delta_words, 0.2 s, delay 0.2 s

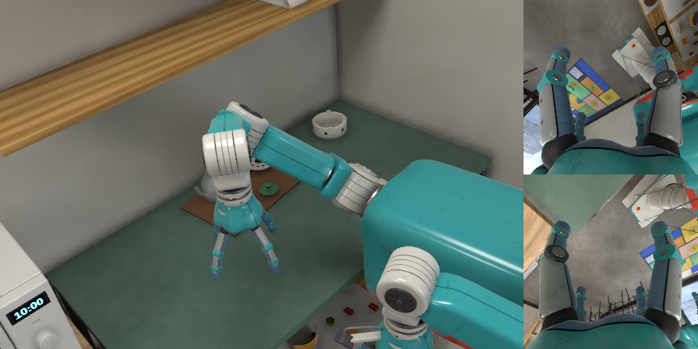R -109 682 711, 0 100 0, 74 0 -67, 126, tips 0 -73 123, 72 0 123, 0 72 123, -72 0 123. L 129 765 492, 0 100 0, -74 0 67, 126, tips 0 73 123, 73 0 123, 0 -73 123, -73 0 123. Base. Camera 1109, -7 59 81, 99 12 0

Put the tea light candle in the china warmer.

R right 1 up 1 away 2 tipaway 0 L away 2 tipaway 0 B498503470
